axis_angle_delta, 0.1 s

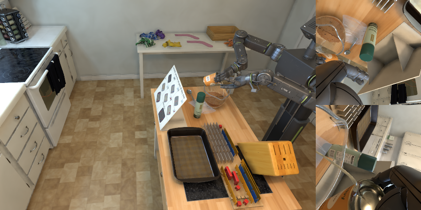R 539 -173 1144, 74 -45 -50, 52 86 0, 67, tips 13 2 105, 18 82 106, 4 81 106, -10 79 102, -23 79 90. L 656 114 1301, 93 -36 -1, 21 53 82, 81, tips 13 11 103, 20 -89 104, 5 -90 105, -9 -34 55, -18 -33 51. Base. Camera 1193 941 1894, -15 -75 -64, -98 18 3

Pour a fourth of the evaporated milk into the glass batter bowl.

right position: 0.0 0.0 0.1; rotation: -0.44 -0.90 -0.03 0.2; gripper: 5.2; thumb: 0.0 4.4 -0.8; index: -0.1 -1.9 0.2; middle: 0.0 -1.7 -0.2; ring: 0.0 0.0 0.0
left position: 0.0 0.0 0.0; thumb: 0.0 0.0 0.0; ring: 0.1 0.0 0.1; little: 0.0 0.0 0.0
base: 0.0 0.0 0.0
